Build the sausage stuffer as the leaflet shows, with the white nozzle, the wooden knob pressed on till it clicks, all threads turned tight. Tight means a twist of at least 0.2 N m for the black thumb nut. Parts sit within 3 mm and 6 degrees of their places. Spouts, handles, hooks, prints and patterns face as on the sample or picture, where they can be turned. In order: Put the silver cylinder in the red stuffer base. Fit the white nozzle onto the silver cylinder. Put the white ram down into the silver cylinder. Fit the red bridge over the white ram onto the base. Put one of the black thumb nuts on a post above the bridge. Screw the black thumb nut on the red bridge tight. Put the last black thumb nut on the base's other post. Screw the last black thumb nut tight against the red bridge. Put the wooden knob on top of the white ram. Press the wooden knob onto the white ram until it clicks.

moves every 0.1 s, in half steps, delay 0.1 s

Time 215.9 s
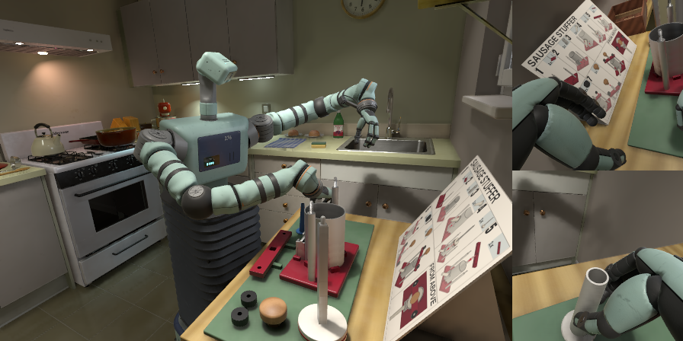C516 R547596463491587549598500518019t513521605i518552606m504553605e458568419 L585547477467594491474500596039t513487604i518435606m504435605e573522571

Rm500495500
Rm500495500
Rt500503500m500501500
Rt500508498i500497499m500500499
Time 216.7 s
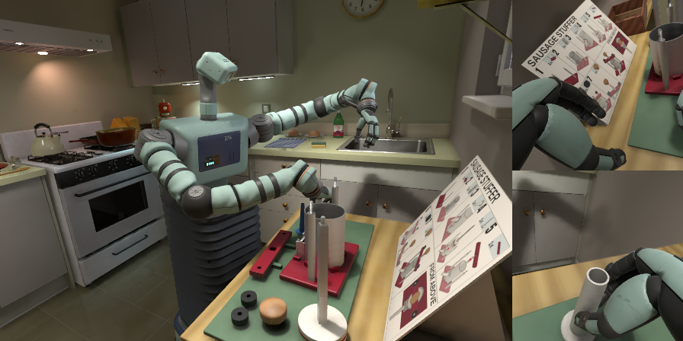C516 R547596463491587549598500518016t512523604i518552605m503550605e458568419 L585547477467594491474500596039t513487604i518435606m504435605e573522571

hold
hold
R497486501
R497472501
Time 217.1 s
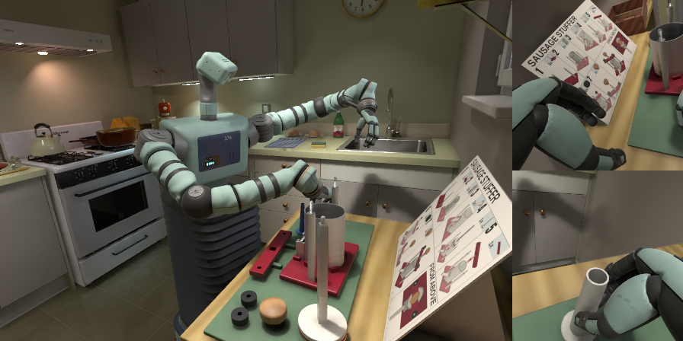C516 R547595463491587549598500518016t513522604i518551605m503550605e458567418 L585547477467594491474500596039t513487604i518435606m504435605e573522571

R499454497
R503440488496498498500
R509444465485492495500
R513456447475486493500
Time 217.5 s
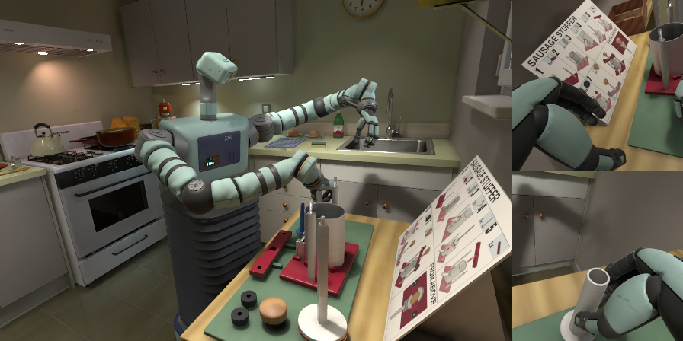C516 R548585461491588546598499520016t513522604i518551605m503550605e460560417 L585547477467594491474500596039t513487604i518435606m504435605e573522571

R502468446468484492500
R488480453465482491500t501512497i500492497
R476486461464480488500t501510498i500493498
R468490464465480486500t501509498
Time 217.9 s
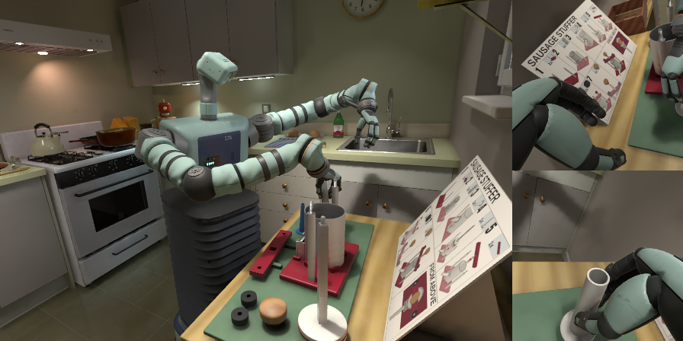C516 R549580449493597522595499533016t512522604i518551605m503550605e459553414 L585547477467594491474500596039t513487604i518435606m504435605e573522571

R464492468465480486500t501510498
R460494471465480484500t501511497i499492497
R458496472466480483500t502513497i499491497m500496499
R457496474466480483500
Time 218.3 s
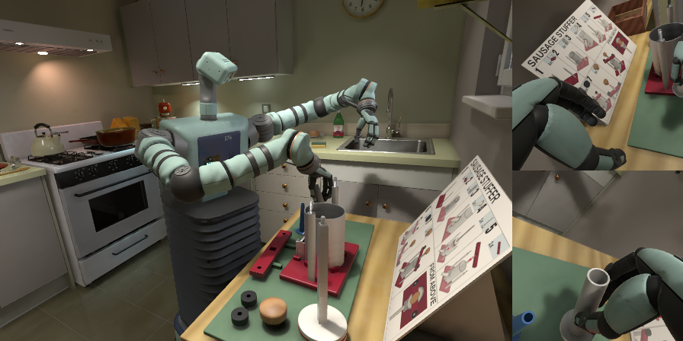C516 R541580441504600495588499547015t512523604i518551605m503550605e451553408 L585547477467594491474500596039t513487604i518435606m504435605e573522571

R456498476469482482500
R453498477470482480500t501513496
R452498476470480480500
R452500476470480478500
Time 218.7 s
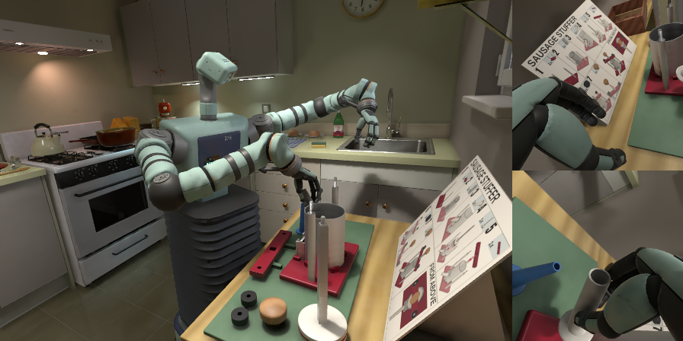C516 R532579434522594473580499560015t513523604i518551605m503550605e438556403 L585547477467594491474500596039t513487604i518435606m504435605e573522571

R452500476471480476500
R452500474471480476500t501512497m501497499
R452502474474480475500t501510498i499492498
R452502474475480473500t501509498i499493498m501498499
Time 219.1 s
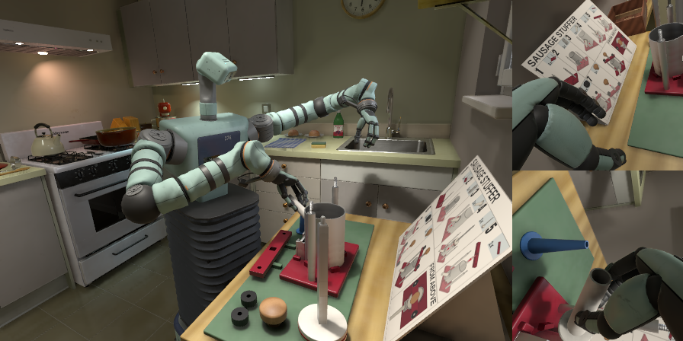C516 R524579429541582459571499570015t513523604i518551605m503550605e426561401 L585547477467594491474500596039t513487604i518435606m504435605e573522571

R453502472476480471500
R456504471476482471500m500498499
R465510471479484473500t501511497i500492497
R475514473484486477500t501509498i500493498
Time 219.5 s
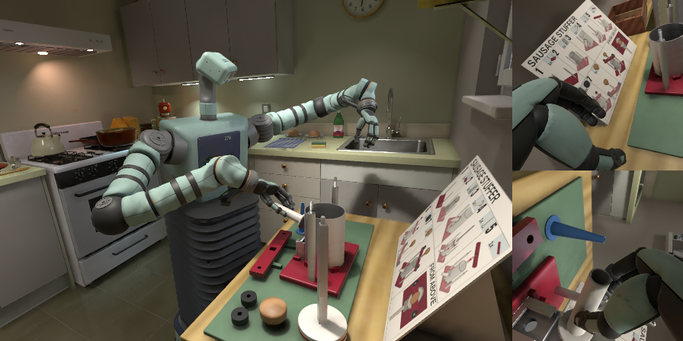C516 R514580422565560453559500581016t513522604i517551605m504550605e403568403 L585547477467594491474500596039t513487604i518435606m504435605e573522571

R490514478490490484500
R503512484493494490500
R503508493497498497500
hold
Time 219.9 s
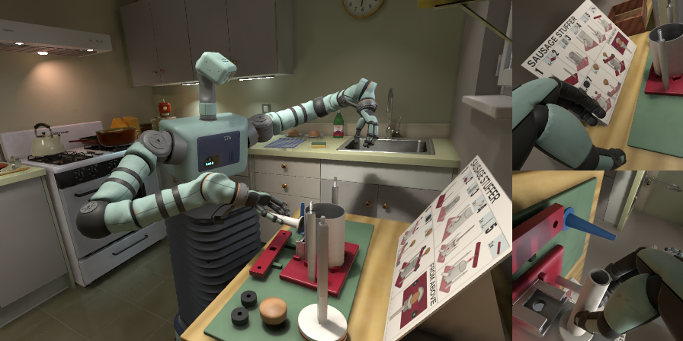C516 R513583417574549454553500585016t513522604i518551605m504550605e399570404 L585547476467594491474500596039t513487604i518435606m504435605e573522571

hold
hold
hold
hold
R501496503
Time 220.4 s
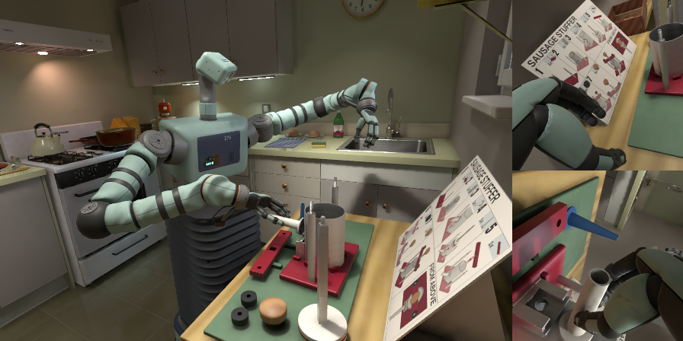C516 R513583417574549454553500585016t513522604i518551605m504550605e399570404 L585547477467594491474500596039t513487604i518435606m504435605e573522571

hold
hold
R497498501
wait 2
R498502504496498494500
R497504507493498490500
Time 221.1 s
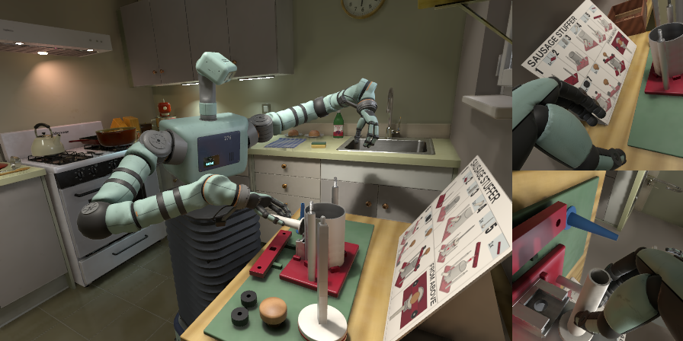C516 R513583417574548454553500585016t513522604i518551605m504550605e399571405 L585547477467594491474500596039t513487604i518435606m504435605e573522571

R497502507
R497500503499500497500
R497500501
R498502499
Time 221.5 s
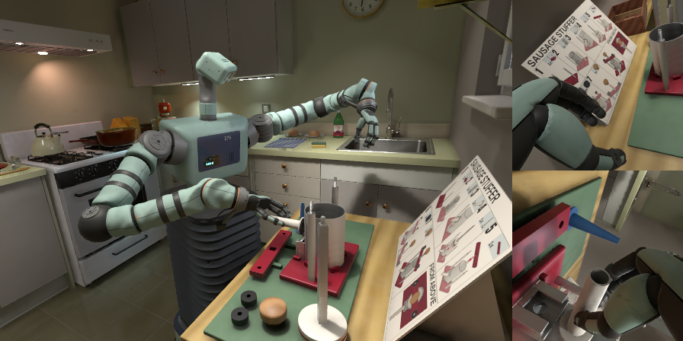C516 R513585418576544453552500585016t513522604i518551605m504550605e398573406 L585547477467594491474500596039t513487604i518435606m504435605e573522571

R499506502
R499508502
R500506500
R501506498
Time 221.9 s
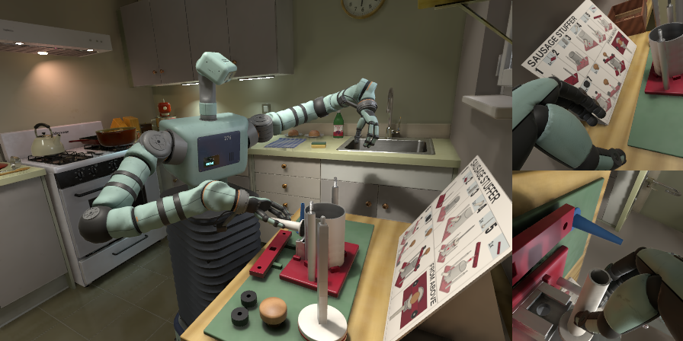C516 R514586418576544453552500585016t513522604i518551605m504550605e398574406 L585547477467594491474500596039t513487604i518435606m504435605e573522571

R500506500
R499508502
R497514501
R497518501
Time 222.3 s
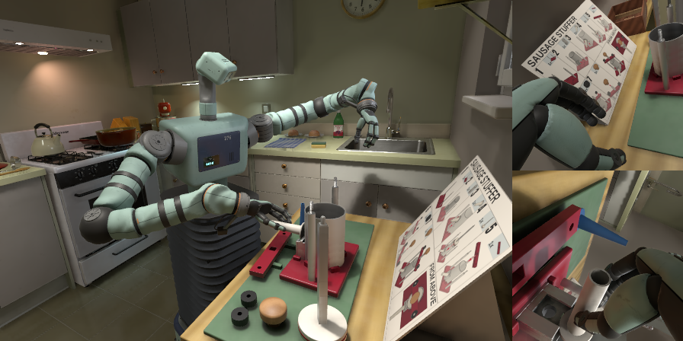C516 R514589418577544453552500585016t513522604i518551605m504550605e398575407 L585547477467594491474500596039t513487604i518435606m504435605e573522571

R497522501
R497524501
R497522501e499516508
R497520501e499514506
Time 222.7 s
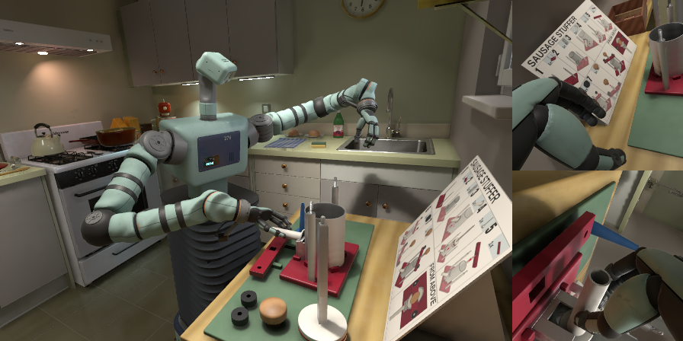C516 R514594418576544453552500585016t513522604i518551605m504550605e397578409 L585547477467594491474500596039t513487604i518435606m504435605e573522571

R497514501e500508504
R497510501e501504503
Re502502501
hold
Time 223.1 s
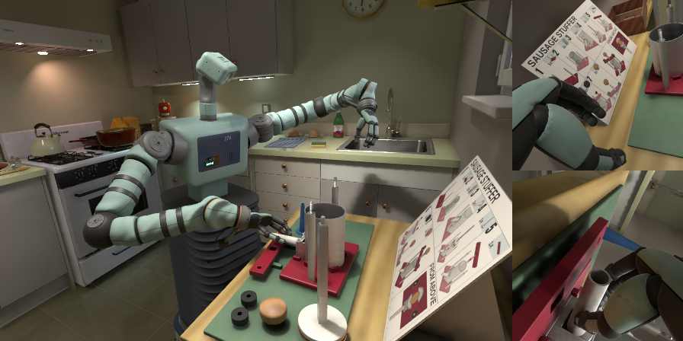C516 R514598418576544453552500585016t513522604i518551605m504550605e397580410 L585547477467594491474500596039t513487604i518435606m504435605e573522571

hold
Rt501507499i499494498m500499500
R497498501t500502500i500498500
Rt500499500i500501500m500501500
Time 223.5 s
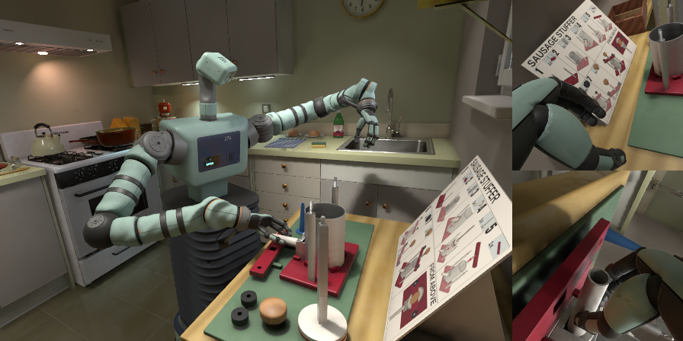C516 R514598418576544453552500585016t513522605i518552606m504550605e397580410 L585547477467594491474500596039t513487604i518435606m504435605e573522571

Rt500499500i500502500m500502500
Rt500498500i500502500m500503500
Rt500498500i500503500m500503500
Rt500495500i500507500m500507500
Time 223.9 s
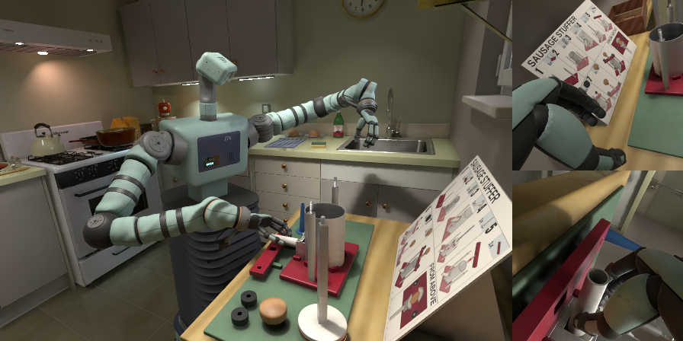C516 R514598418576544453552500585021t513520605i518554606m504552605e397580410 L585547477467594491474500596039t513487604i518435606m504435605e573522571

Rt500493500i500509500m500511500
Rt500496500
hold
hold
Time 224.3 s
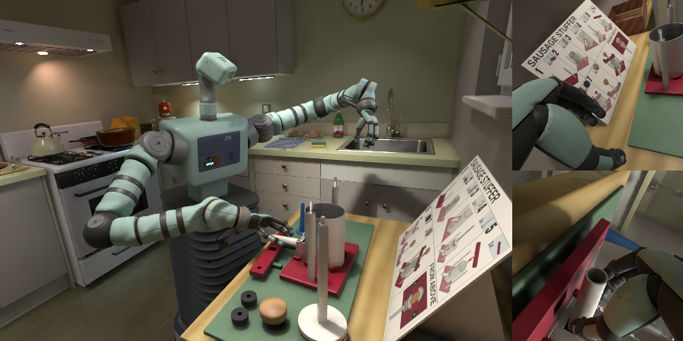C516 R514598418576544453552500585035t513515605i518562606m503562605e397580410 L585547477467594491474500596039t513487604i518435606m504435605e573522571

hold
Rt500501500
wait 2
R495486502
R492472503
R489454500503504503500
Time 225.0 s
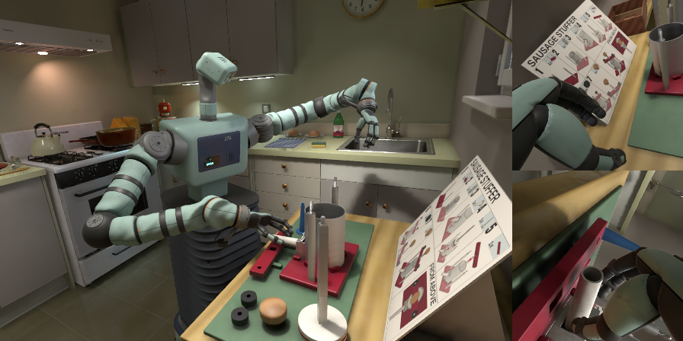C516 R513596418576544453552500585035t513516605i518563606m503563605e397579409 L585547476467594491474500596039t513487604i518435606m504435605e573522571

R486442496506510507500
R486450487510522516500
R489464475518534523500
R491472467523540526500
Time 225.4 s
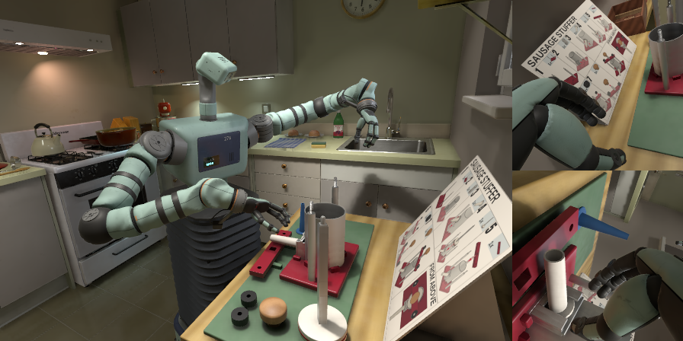C516 R510586415562557446565500576035t513516605i518563606m503563605e399574406 L585547477467594491474500596039t513487604i518435606m504435605e573522571

R491476467526542525500
R490476465528544521500
R490478465530542520500
R490478465531542518500e528468486
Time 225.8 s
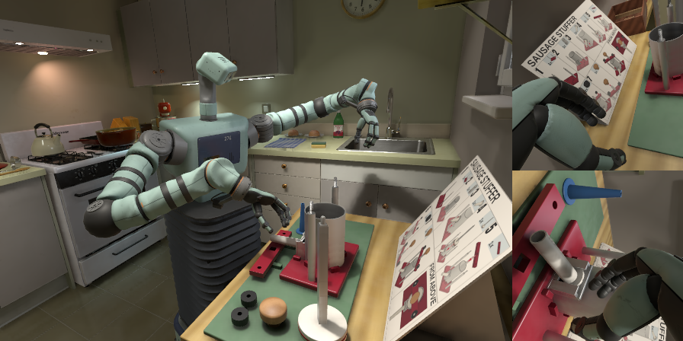C516 R507582407533577446586500551035t513516605i518563606m503563605e406566402 L585547476467594491474500596039t513487604i518435606m504435605e573522571

R490476465533542515500
R488476464534542511500
R487478461533542508500
R487478461534542507500
